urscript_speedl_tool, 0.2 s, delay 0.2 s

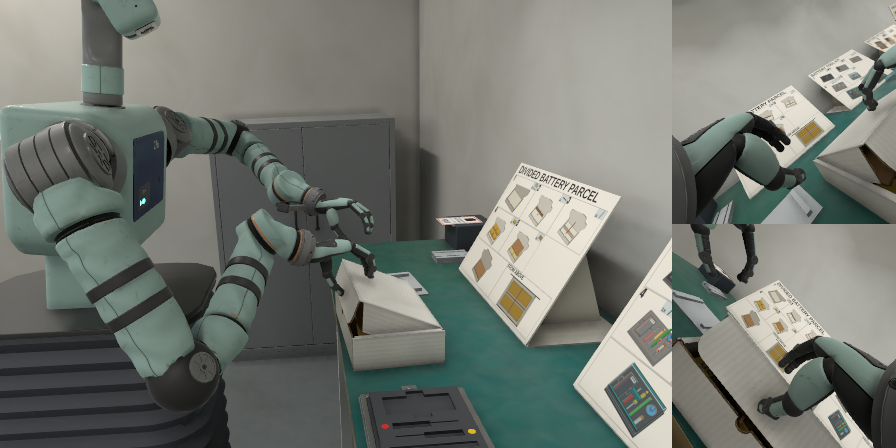R 21 351 950, 45 88 15, 84 -47 28, 48, tips 13 7 104, 18 67 105, 4 68 105. L 33 314 1127, 44 80 -40, -83 54 16, 36, tips 13 -15 104, 18 -64 105, 3 -63 105. Base. Camera 463, -1 25 97, 100 4 0

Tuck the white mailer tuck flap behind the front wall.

speedl(in_tool([0.002, -0.048, 0.036, -0.20, -0.02, -0.01]), a=5) # right
rq_move(155) # right
set_thumb([0.000, 0.010, 0.000]) # right
set_index([0.000, 0.000, 0.000]) # right
set_middle([0.000, 0.000, 0.000]) # right
speedl(in_tool([-0.072, 0.000, -0.054, 0.05, -0.32, -0.24]), a=5) # left
rq_move(141) # left
set_thumb([0.000, 0.000, 0.000]) # left
set_index([0.000, 0.000, 0.000]) # left
set_middle([0.000, 0.000, 0.000]) # left
set_base([0.000, 0.000, 0.00])
